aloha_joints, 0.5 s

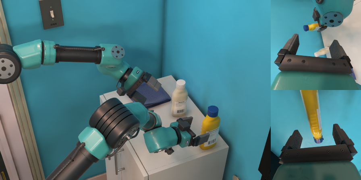R joints 7 42 98 26 -49 -35, 767 -425 127, 89 -39 -21, 40 92 -1, 93. L joints -34 53 63 36 39 21, 698 -248 271, 20 -81 -55, -13 53 -84, 94. Camera -256 -881 1261, 62 45 -65, 58 -81 -1
[-0.585, 0.924, 1.095, 0.635, 0.677, 0.373, 1.00, 0.120, 0.730, 1.703, 0.456, -0.851, -0.617, 0.99]

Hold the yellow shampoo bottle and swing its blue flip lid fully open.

[-0.585, 0.924, 1.094, 0.635, 0.677, 0.373, 1.00, 0.156, 0.829, 1.476, 0.475, -0.730, -0.671, 0.37]
